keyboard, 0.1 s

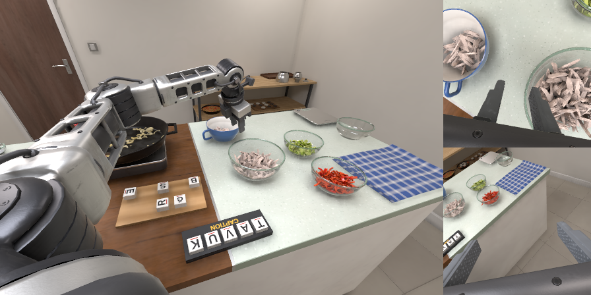R 366 82 -105, 27 57 78, 94 4 -35, 110. L 58 283 584, 18 91 36, 55 21 -81, 36. Base. Head 43 33. Camera 428, 0 54 84, 100 0 0

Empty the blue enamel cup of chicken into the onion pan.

L> f2 w28 i2 q1 l2
